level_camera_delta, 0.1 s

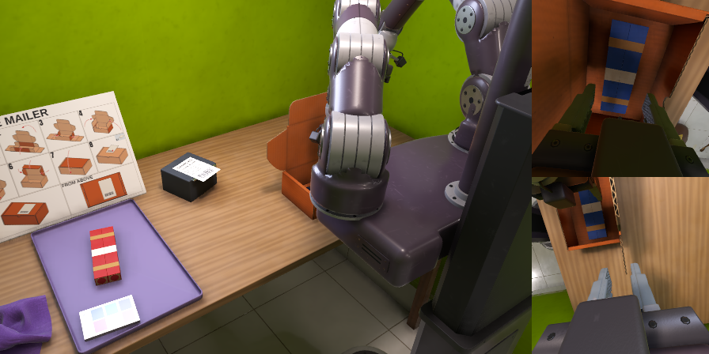R 295 560 1231, -22 96 -15, -57 0 82, 30. L 201 697 1084, 0 100 2, 55 2 -83, 70. Base. Camera 790, 1 56 83, 100 -2 0

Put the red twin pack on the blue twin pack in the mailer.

R500500500500500500500 L472475475499500500500 B500500500
